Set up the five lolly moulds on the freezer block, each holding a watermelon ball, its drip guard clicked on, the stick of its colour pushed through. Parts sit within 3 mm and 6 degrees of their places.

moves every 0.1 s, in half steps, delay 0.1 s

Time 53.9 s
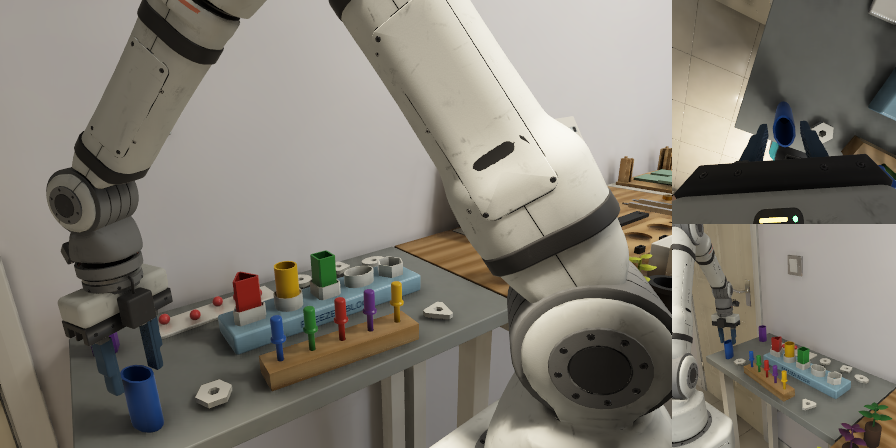C517 R434583371500600500551500586046e501462350

R500518500
R500510500500500500479
R500504500
hold
R500502500
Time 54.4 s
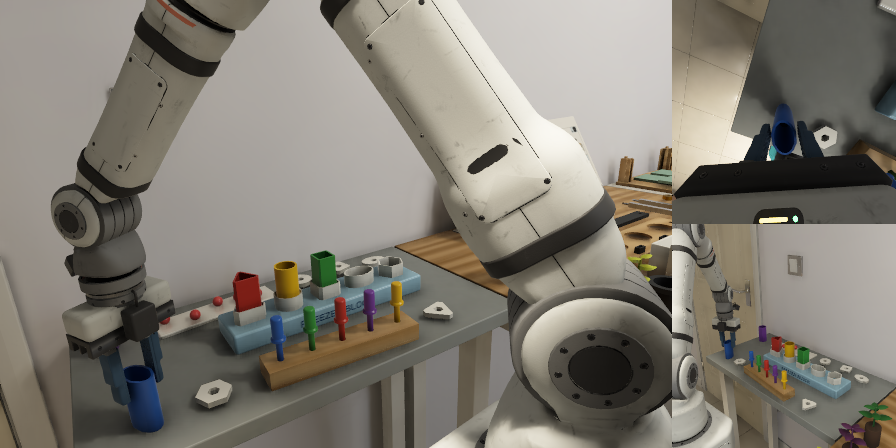C517 R434586371500600500551500586033e499464351

hold
hold
R500500500500500500493
R500500500500500500504
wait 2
R500480500500498500500
R504458503500494500500
R516434516500488502500
R530426531500484500500
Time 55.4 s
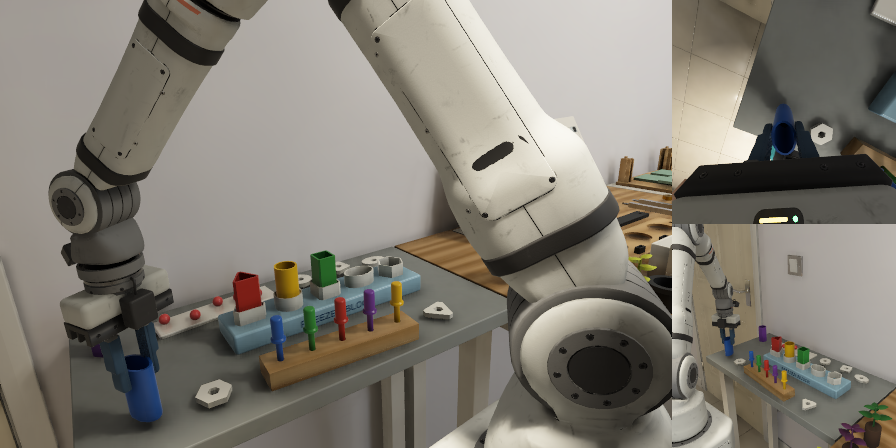C517 R434581371500600500549500587031e501462350

R544428549500480500500
R556438564500476500500
R567452572500474500500
R572462576500472498500
R572470578502472498500
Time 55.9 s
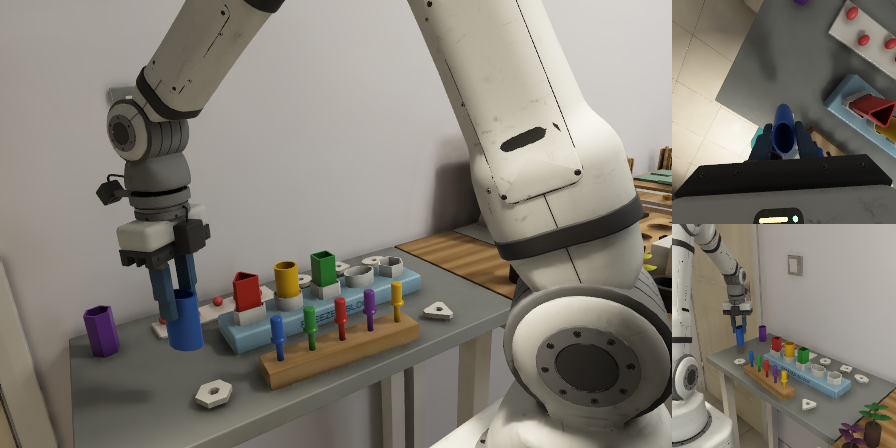C517 R447565386499600500531501595031e516456351

R572474580502472498500
R572476582502470500500
R574476580500470500500
R574476580500470500500
R572476582502470500500
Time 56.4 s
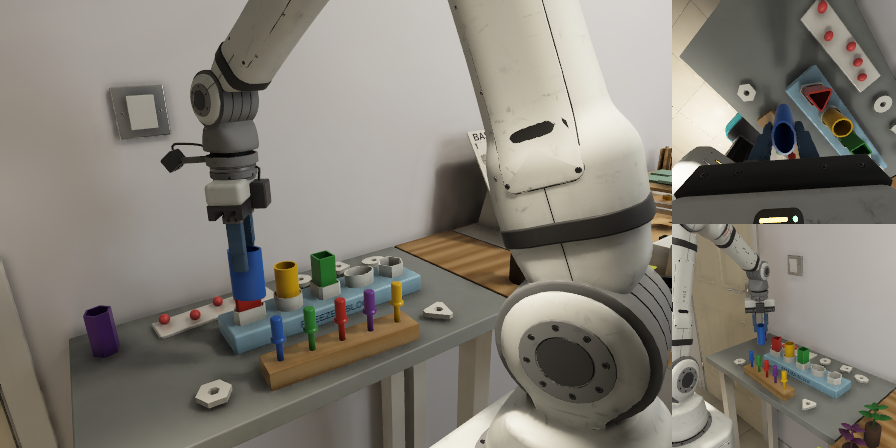C517 R466559406499600499505501600031e527453354

R572478582502470498500
R572478582502470498500
R574480582500470498500
R574480582500470500500
R574488582502472500500
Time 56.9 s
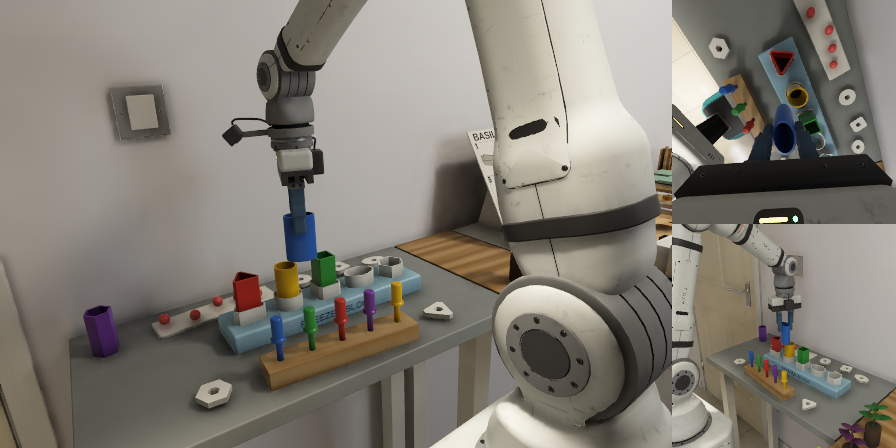C517 R484553426499600499479501598031e533453359

R572496580502472500500
R570514576502474500500
R563532571500476498500
R549550554502480498500
R533558536502482500500
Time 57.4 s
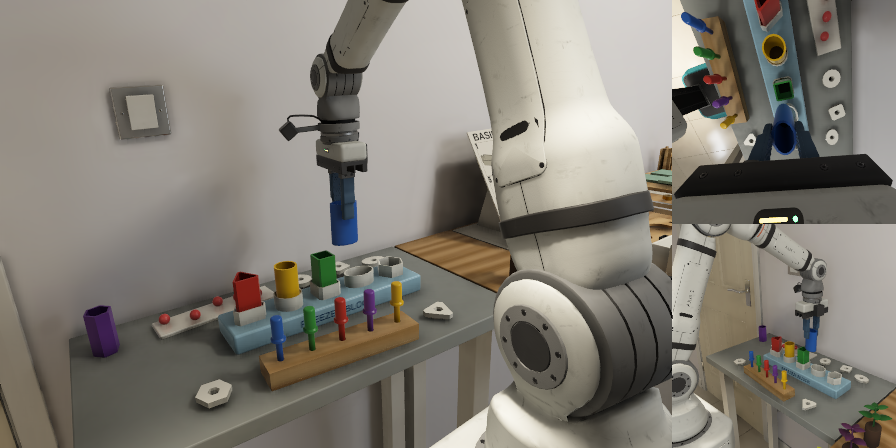C517 R501556446500600499457501590031e535455368

R518558518502486500500
R509550509500490500500
R502536504500494500500
R500520502500496500500
R502508500
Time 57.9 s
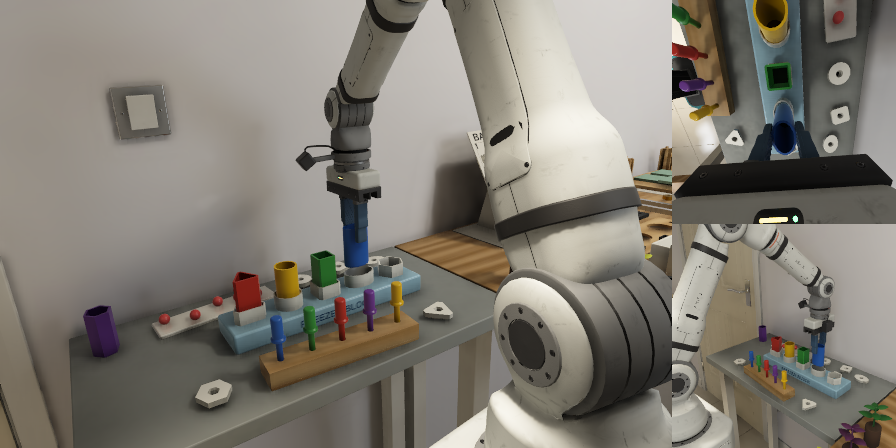C517 R505568450500600500449500586031e534459377

hold
R500500500
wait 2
R502508500
R504516500
R504522500
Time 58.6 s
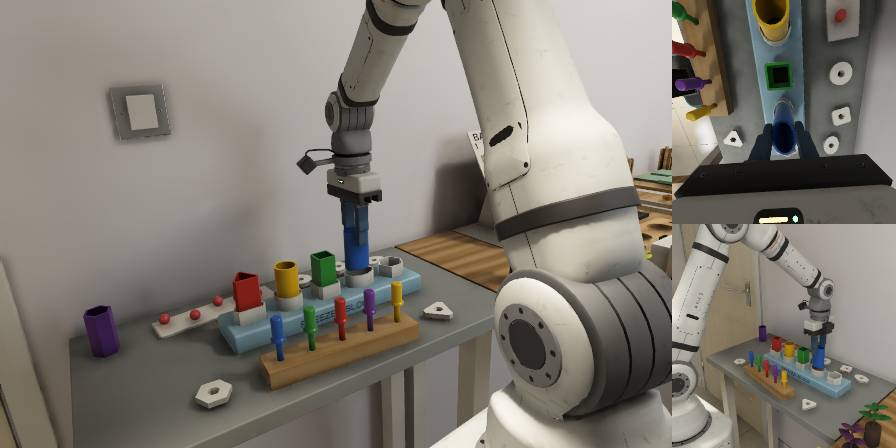C517 R505570450500600500448500586031e534459378

R502522500
R500522500
R500522500
R500520500502500500500
R500516500
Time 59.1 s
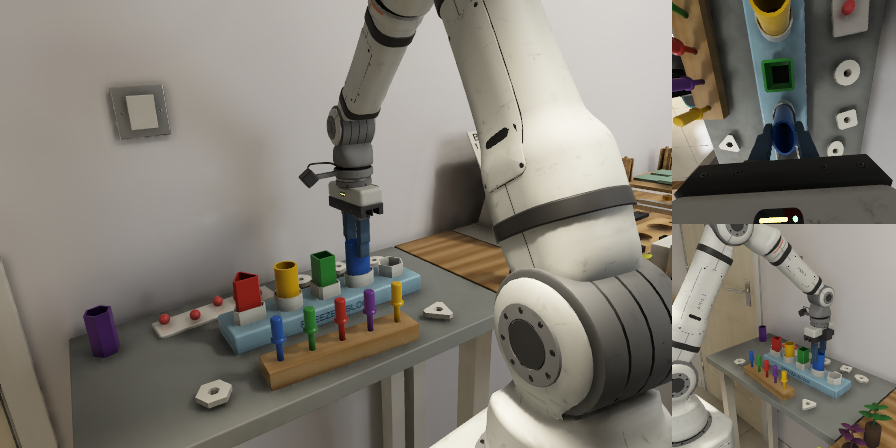C517 R505576450500600500448500586031e533461380

R500512500
R500508500
hold
hold
R500502500500500500511
hold
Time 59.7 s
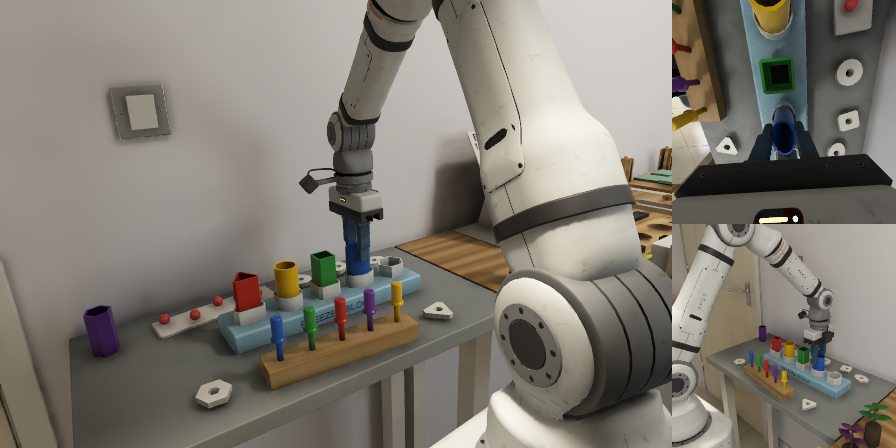C517 R505578450500600501448500586031e532462381

hold
R500500500
hold
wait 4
R500476500
R500452498
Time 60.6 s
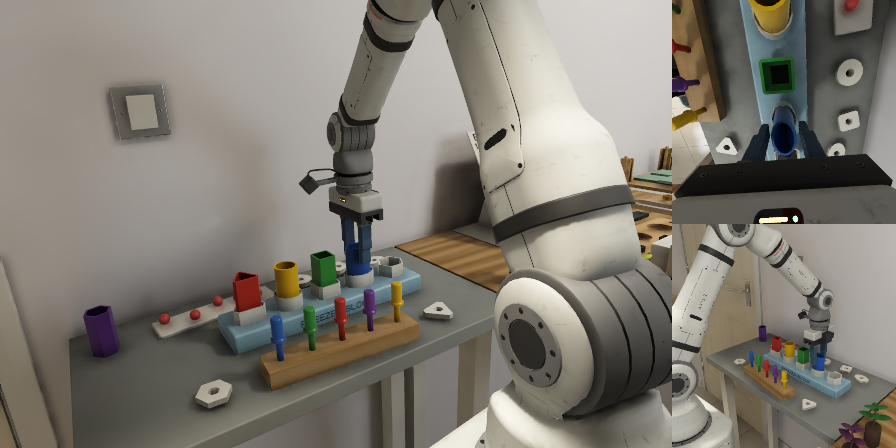C517 R505578450500600501448500586042e532462381

R494424497500504500500
R485414496500508500510
R462416488500512500500
R439430479498514500500
R416448472498516500500
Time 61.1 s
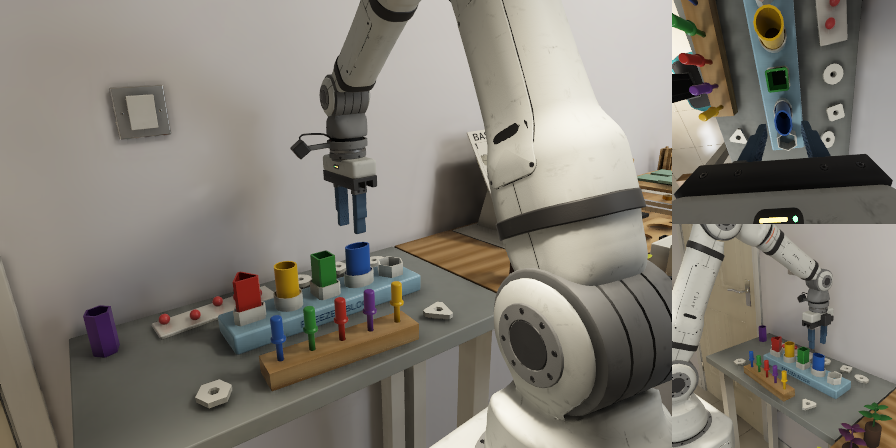C517 R502561449500600501452499588052e534457373

R402466470500518500500
R395480466500520500500
R393490465500520500500
R393498465500522500500
R393504465500522502500
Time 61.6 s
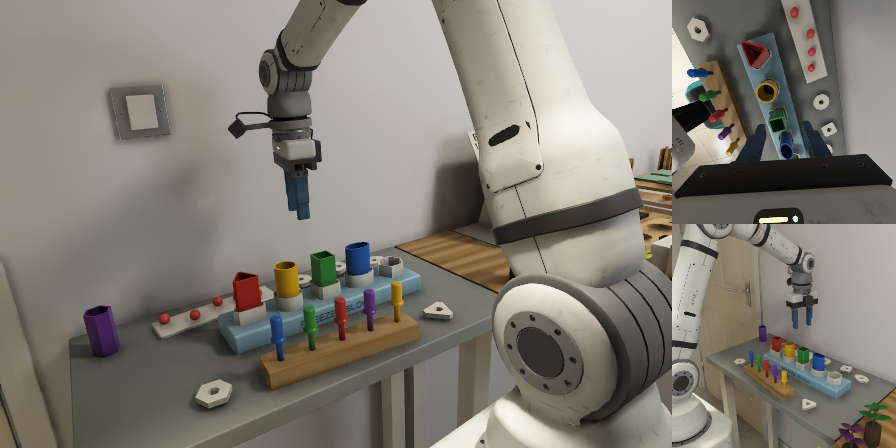C517 R478552440500600501467500594052e527457370

R393508465500522502500
R393512465498522502500
R391514465498522500500
R393516465500522500500
R393518465500522502500
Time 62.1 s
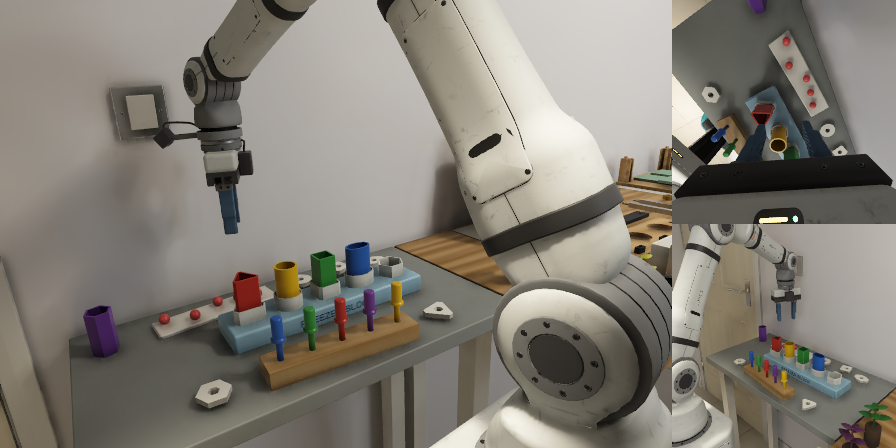C517 R451554431500600500486500599052e514462371

R395520466500522502500
R395524466500520502500
R395528466500520500500
R395532464500520500500
R397536466500520502500
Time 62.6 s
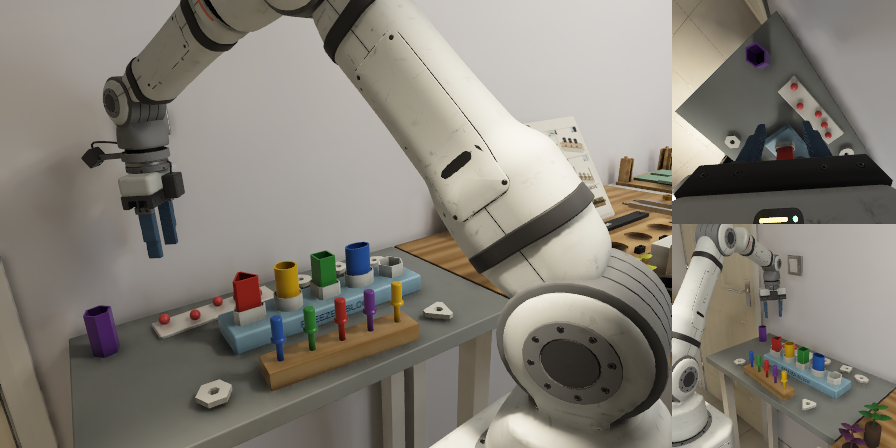C517 R424560422500600500505500600052e497472372

R403546467500518502500
R412552472500516502500
R435552480500514500500
R460546487500510502500
R483534494500506502500
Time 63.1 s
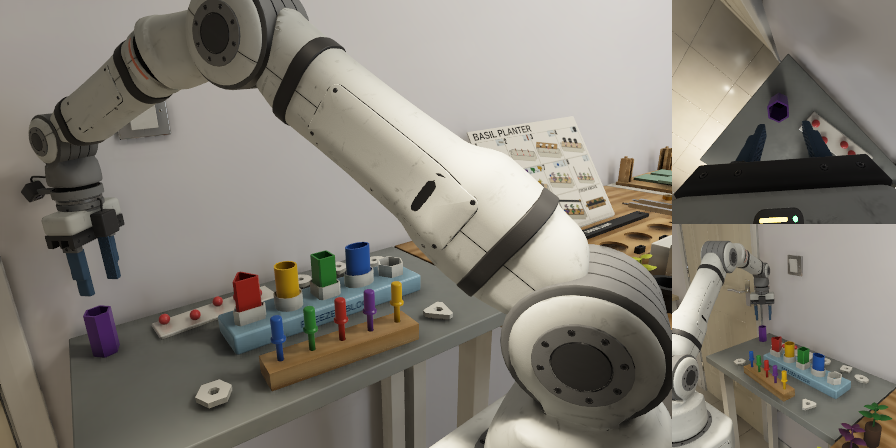C517 R401571414501600500520499598052e480487373

R494524499
R498512500
hold
hold
hold
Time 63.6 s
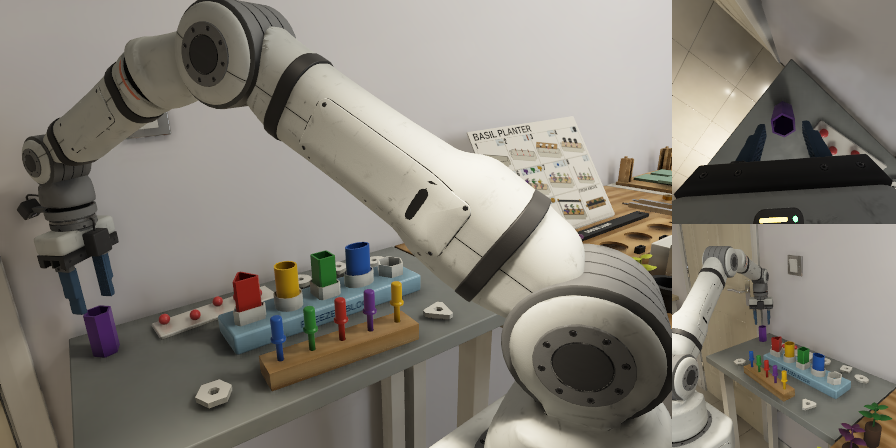C517 R399577413500600500523500597052e478490373

hold
R502510498
R502520498
R502530498
R500532498
R500530498
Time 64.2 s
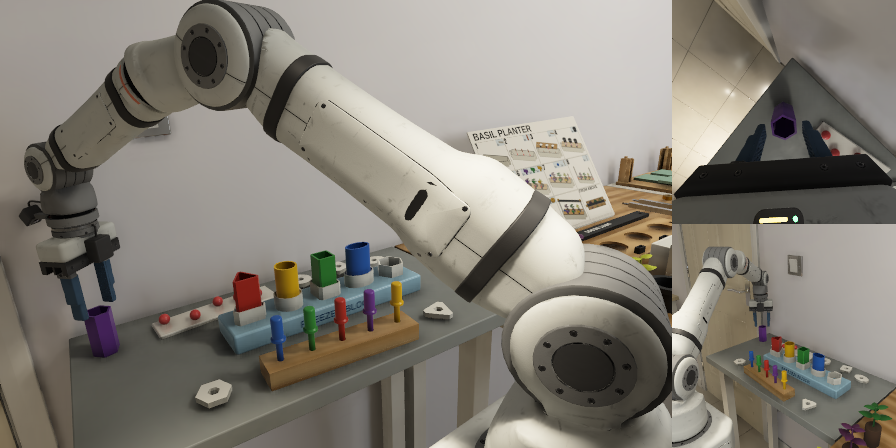C517 R399580413500600500523500597052e478491373

R500526500
R500516500
R502510500
R500504500
hold
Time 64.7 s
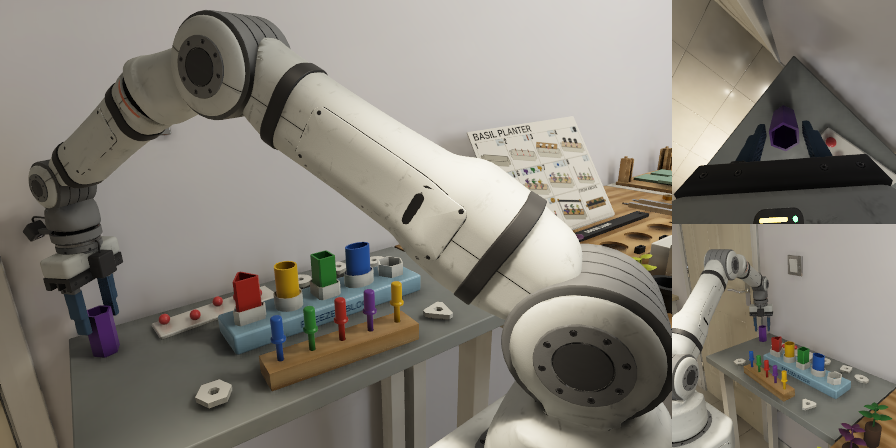C517 R399586413500600500523500597052e476493374

R500500500498500500479
hold
hold
R500500500
hold
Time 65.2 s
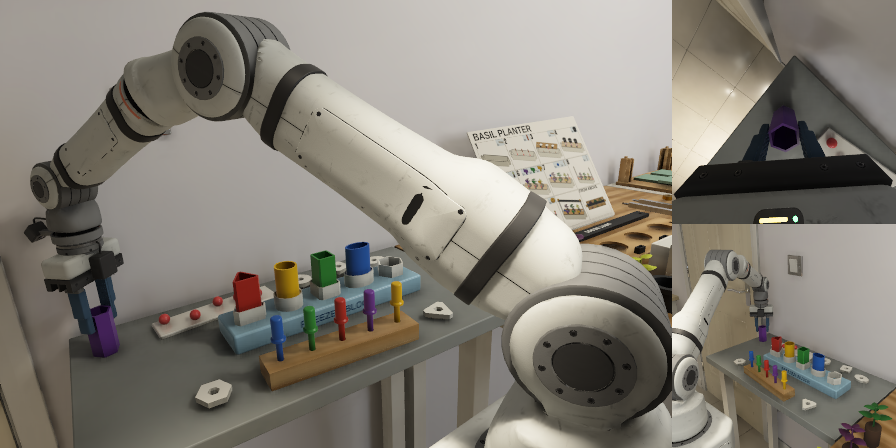C517 R399586413500600500523500597037e476493374

hold
R500500500500500500493
R500500500500500500504
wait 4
R502484500
R506466501
R521446507
R540436515500502502500
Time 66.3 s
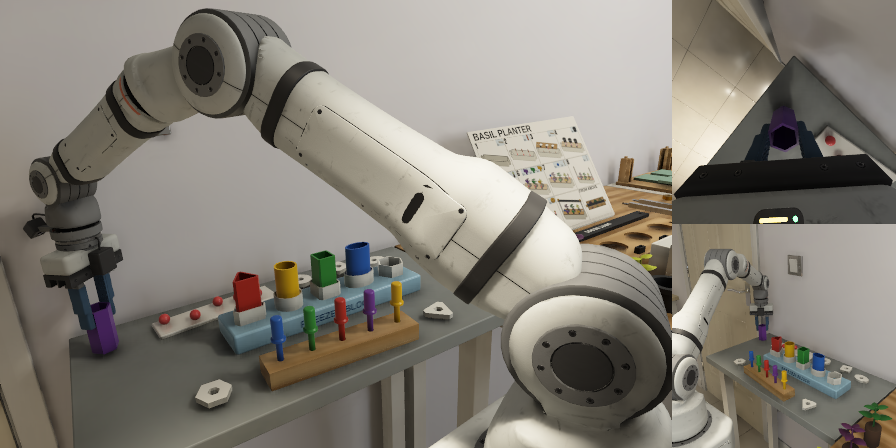C517 R399583413500600500523500597036e477492374

R563434524500504500500
R580436528500506500500
R593444533500506498500
R597452534500506498500
R599458536500506498500
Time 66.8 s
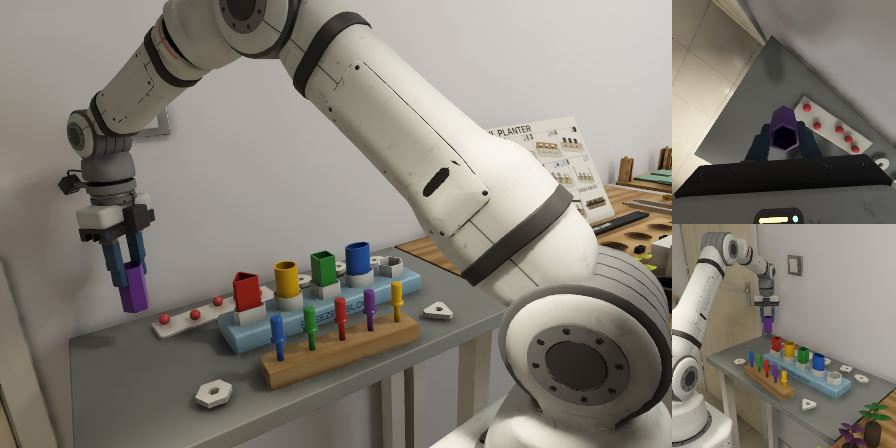C517 R415568419499600500526500596036e490478373

R599460536500506500500
R601462538500506500500
R603464538500506500500
R603468538500506498500
R603468538500506498500
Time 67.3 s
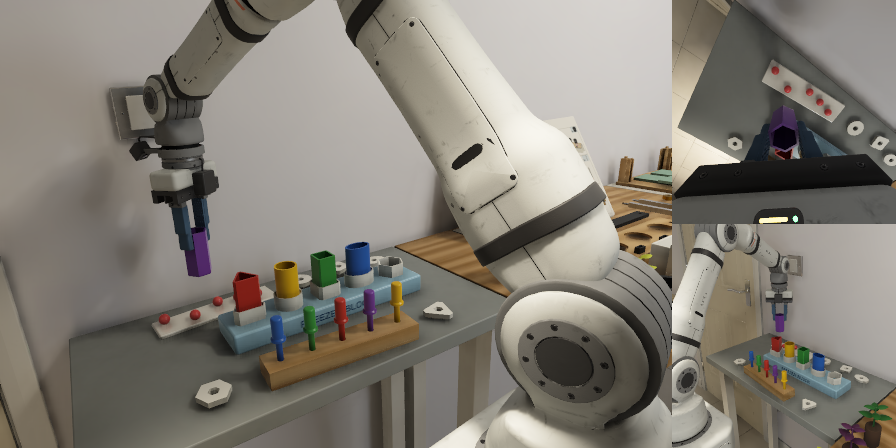C517 R441558429499600500531501595036e507466373

R603470538500506498500
R603472538502508498500
R603474538502508500500
R603476538500506500500
R603480538500506500500
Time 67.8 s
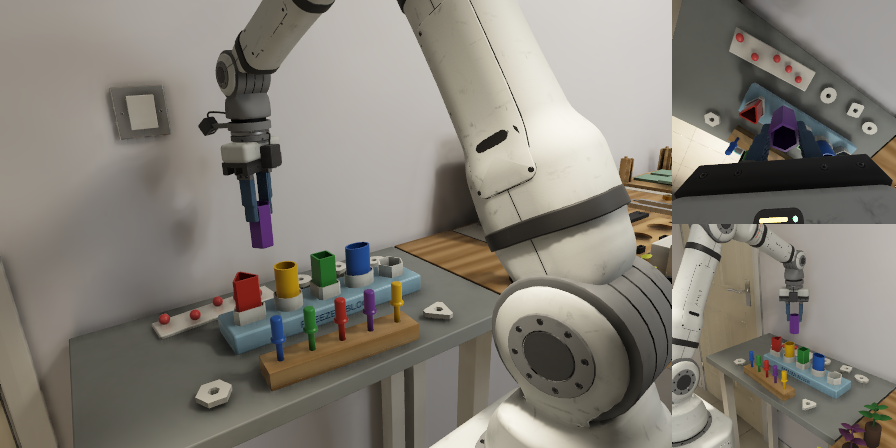C517 R467551439499600500537500593036e522459371

R605484537500506498500
R605488537500506498500
R606494539500506498500
R606504539500506498500
R603514538500506500500
